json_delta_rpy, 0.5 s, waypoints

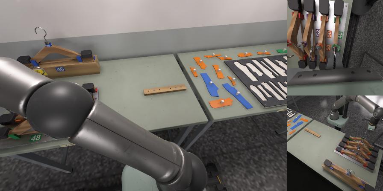R 337 566 232, -1 1 -100, -98 -20 0, 4. Base. Camera 6 138 626, 61 -10 -79, -16 -99 0

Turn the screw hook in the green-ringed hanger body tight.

{"arm": {"position": {"x": 0.0, "y": 0.1, "z": -2.0}, "rotation": {"roll": -0.4, "pitch": -0.1, "yaw": -29.5}, "grip": 0.23}}
